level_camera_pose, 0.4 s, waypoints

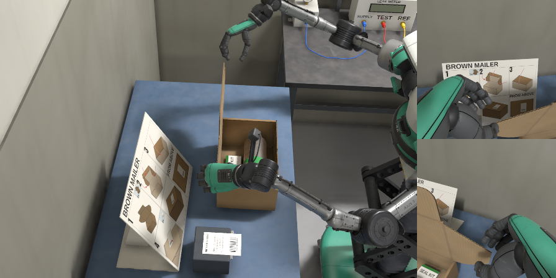R 97 1104 1478, -8 86 -51, -100 -7 4, 32, tips 15 24 124, 21 70 125, 4 71 125, -12 72 122, -27 74 109. L 29 1105 958, -3 77 64, 100 1 4, 33, tips 15 -23 124, 21 -71 126, 4 -71 126, -12 -72 122, -27 -74 109. Base. Camera 1433, 0 71 70, 100 -1 0
R524776620492586449400493504032t500500500i500500500m500500500r500500500l500500500 L507776489497577564600501504033t500500500i500500500m500500500r500500500l500500500 B500500500

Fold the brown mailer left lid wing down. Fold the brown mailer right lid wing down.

R515776624490578438401500516033t500498500i500501500m500499500l500499500 L507776489496577563600502504033t500499500i500501500r500501500
